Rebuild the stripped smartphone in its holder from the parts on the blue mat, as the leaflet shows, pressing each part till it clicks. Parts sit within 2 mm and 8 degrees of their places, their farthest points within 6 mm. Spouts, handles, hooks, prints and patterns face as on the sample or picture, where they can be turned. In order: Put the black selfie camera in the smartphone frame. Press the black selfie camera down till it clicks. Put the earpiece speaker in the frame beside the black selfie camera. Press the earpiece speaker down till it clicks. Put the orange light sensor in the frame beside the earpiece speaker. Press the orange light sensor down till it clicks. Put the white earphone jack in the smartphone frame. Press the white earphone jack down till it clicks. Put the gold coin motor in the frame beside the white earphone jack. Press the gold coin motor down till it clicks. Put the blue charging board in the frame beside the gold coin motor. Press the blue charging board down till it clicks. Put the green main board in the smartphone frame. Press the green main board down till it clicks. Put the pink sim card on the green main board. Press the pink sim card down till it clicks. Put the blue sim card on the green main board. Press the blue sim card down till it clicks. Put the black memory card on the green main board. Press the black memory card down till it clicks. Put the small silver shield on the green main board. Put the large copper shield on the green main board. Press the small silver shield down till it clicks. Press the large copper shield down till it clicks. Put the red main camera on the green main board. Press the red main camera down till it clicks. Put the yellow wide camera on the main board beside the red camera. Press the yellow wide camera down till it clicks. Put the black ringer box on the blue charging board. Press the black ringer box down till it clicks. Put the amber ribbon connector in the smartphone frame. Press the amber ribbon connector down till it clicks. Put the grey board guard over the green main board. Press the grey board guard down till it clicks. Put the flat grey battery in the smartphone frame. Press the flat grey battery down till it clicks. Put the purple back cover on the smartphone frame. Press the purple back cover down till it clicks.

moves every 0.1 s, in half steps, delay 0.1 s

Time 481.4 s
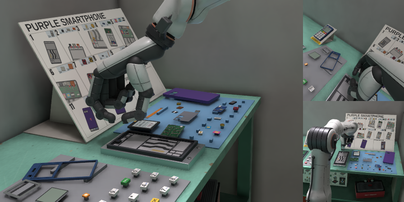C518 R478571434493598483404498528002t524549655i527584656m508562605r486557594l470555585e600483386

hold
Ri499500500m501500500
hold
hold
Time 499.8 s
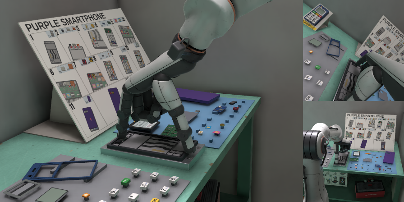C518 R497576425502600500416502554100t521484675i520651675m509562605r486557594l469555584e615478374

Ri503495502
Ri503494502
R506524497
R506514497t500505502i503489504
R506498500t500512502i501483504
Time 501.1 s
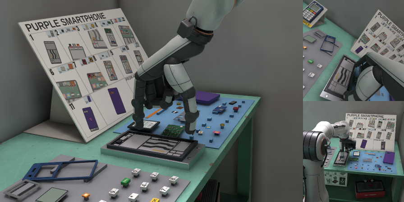C518 R505571434508600495416509554066t522514677i522641678m509562605r486557594l469555584e617477374

R533498538t500509491
R533498538500502503500t500508486
R533500538497502503500t500505488
R533500535497500503500t501503491
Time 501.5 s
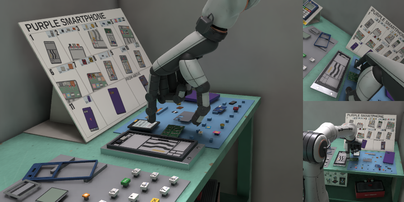C518 R512571442505600493416508554054t522526668i522641678m509562605r486557594l469555584e620477374

R533500535500500503500t502508491
R532498536500500503500t502512494
R532498536498500504500t502514496
R533500538
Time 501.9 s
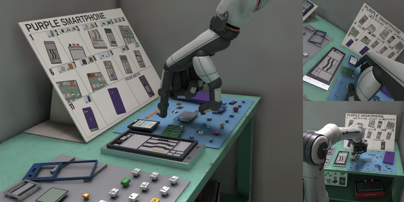C518 R520571451502600492416506554043t524537655i522641678m509562605r486557594l469555584e621477374

R535500536500502503500t500507499
R533500535498502504500t500506498i500493501r500500499
R533500535t500503500i500499500r499500500
R533500538499500501500i500495499
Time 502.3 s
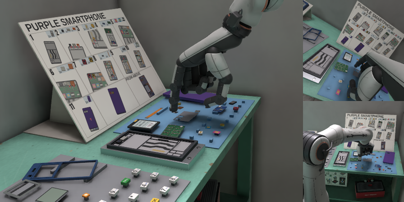C518 R527571459498600490416504555031t525547654i522637679m509562605r486557594l469555584e621477375

R533498538498500504500i500493499
R532500536i500489500
R532500536500500503500i500488500l501500500
R532500536498500504500t499491500i499487500
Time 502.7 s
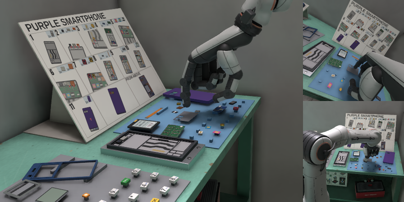C518 R533571466496599490416503554027t525547655i522630678m509562605r485557594l469555585e621477377

R535498536i499489500
R533500535499502501500i500488495
R532500536497502503500t500499500i500488488
R532498536498500504500i502488481
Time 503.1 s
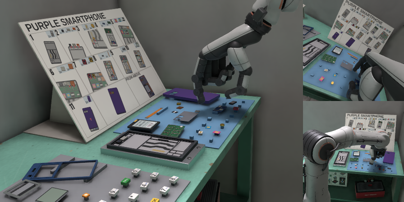C518 R540571474494599488416501555028t524539655i521614677m509562605r485557594l470556585e620478380

R533500535500500503500i502489484
R533502535500500503500i502490491
R532502536498500504500i502490497
R530504535t500501500i501490499
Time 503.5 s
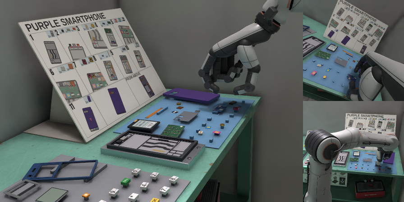C518 R548572483490599487416499555018t524540655i524597657m509562605r485557594l470556585e620479386

R532508536499502501500t501504500i501494500
R529514530499502501500t501507500i501495500
R525520526500500503500t500500499i500497499
R518520519t501508496i502489495m500500497r500500496l500500497
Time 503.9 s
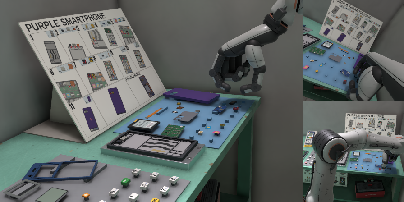C518 R554574490488598486417498555009t525545655i525588657m509562605r485557594l470556585e620480392

R508518509t500499500i500498500m499500500r501500500l501500500
R501510501t500503501r500500501l500500501
R501504499t500500501i500500501r500500501l500500501
Rt501510496i502490496m500500497r500501497l500501497
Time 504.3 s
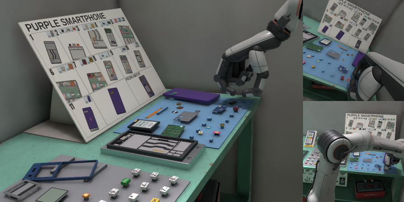C518 R556578492488598486417498555006t525546654i526584656m509562604r486557593l470555584e619481394

Rt500501500i500501500m500500501r501500500l501500500
Ri499504502r500500501
hold
Rl500500501
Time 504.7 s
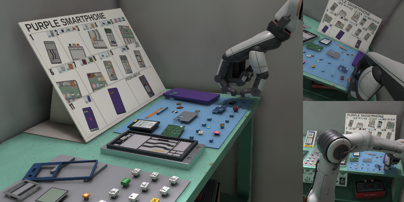C518 R556578492488598486417498555002t525550653i526583656m509562605r486557593l470556584e619481394

hold
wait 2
R499498499
hold
hold
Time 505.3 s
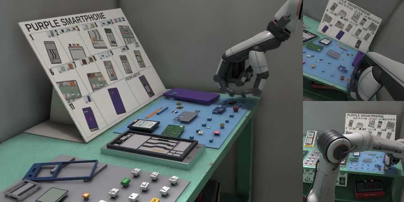C518 R556578492488598486417498555005t525548654i526586657m509562606r486557594l470556585e619481394

R496506493
R493514487
R493522487
R496524490
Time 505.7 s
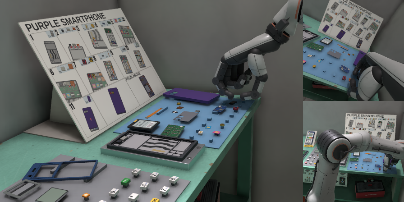C518 R554580490488598486417498555005t525548654i526586657m509562606r486557594l470556585e619481393

R497522494
R499516496
R500510497
R500508500
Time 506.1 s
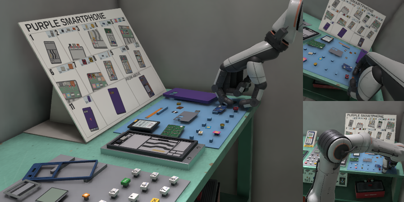C518 R554584490488598486417498555005t525548654i526586657m509562606r486557594l470556585e619481394

R500504500
hold
hold
Rt500506500i500495500
hold
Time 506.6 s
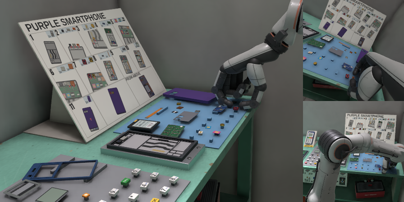C518 R554585490488598486417498555004t525548654i526586657m509562606r486557594l470556585e619481395

Ri501495500
Rt500503500i501494499
Rt500498500i500499499
Rt500500499i500498498m500500498r500500498l500500499
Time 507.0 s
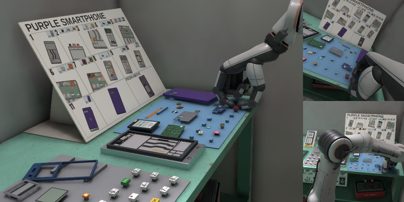C518 R554585490488598486417498555000t525553655i526581658m509561606r486557594l470556585e619481395

Ri500498498m500500496r500500496l501500496
Rt500502499i500497499m500500495r500500496
Rm500500495r500500496l501501496
Rm500500495r500501496l500501497
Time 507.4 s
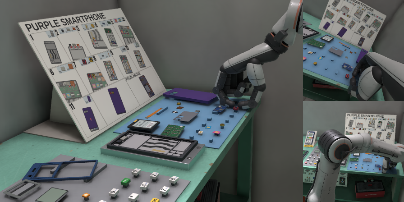C518 R554585490488598486417498555000t525552654i526580656m509562601r486557590l470556581e619481395

Rm500500496l500501497
R501496499m500501497r500501497
R501494499
R500490500
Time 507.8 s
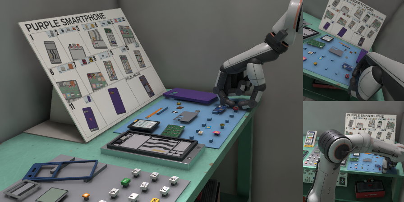C518 R554585490488598486417498555000t524552654i526580657m509563596r486558586l470557578e619481395

R500486500
R494474497500504500500
R487456493500508500500
R472450482500516500500
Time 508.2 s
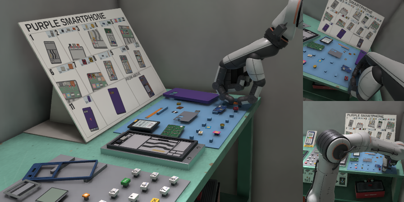C518 R553579489487598486418498558000t524552654i526580657m509563596r486558586l470557578e619480391

R453458468500526500500
R444474459501532499500
R447488459501534499500
R450494462500532500500
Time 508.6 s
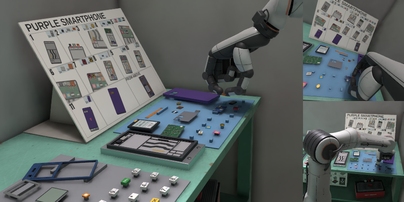C518 R542573482485598489433498575000t524552654i526580657m509563596r486558585l470557578e620478380

R454496466500530500500
R458498468500528500500
R461498471501526501500
R461500471501526501500
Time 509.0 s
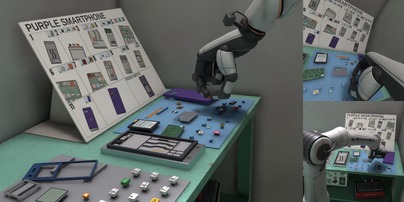C518 R532573475483598493451498587000t524552654i526580657m509563596r486558585l470557578e622477375

R461500471500524500500
R460498469500526500500
R460498469500528500500
R458498468500528500500
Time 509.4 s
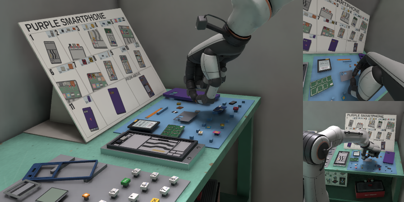C518 R523573469482598497469498595000t524552654i526580657m509563596r486558585l470557578e620477374

R451498464500532500500
R446500461500536500500
R443500461500536500500
R443500461500536500500
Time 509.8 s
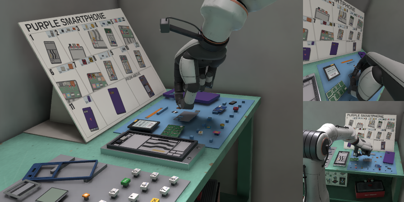C518 R511573461481598502495497600000t524552654i526580657m509563596r486558585l470557578e614478377

R444500459500536500500
R443500458499536501500
R443500458499536501500
R444502459499536499500
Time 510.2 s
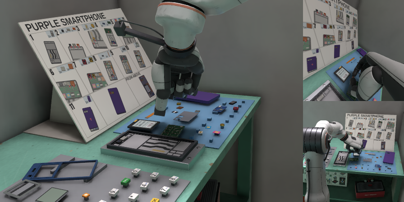C518 R500572453482598507520497598000t524552654i526580657m509563596r486558585l470557578e604480378

R442504459499534499500
R440508458497534500500
R448516463497526500500
R458520471497518500500
